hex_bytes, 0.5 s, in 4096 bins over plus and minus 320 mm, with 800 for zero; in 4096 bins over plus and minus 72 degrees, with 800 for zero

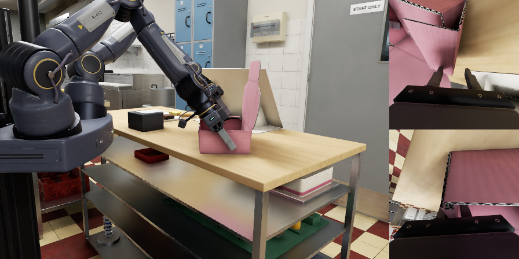R 117 233 886, 59 80 -10, 3 10 99, 24. L 130 176 1150, 60 72 -33, 3 40 92, 53. Base. Camera 1103, 0 20 98, 100 -1 0

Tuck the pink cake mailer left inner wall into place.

8007FF801800800800C7A86E71D88670080D8CA857800800800
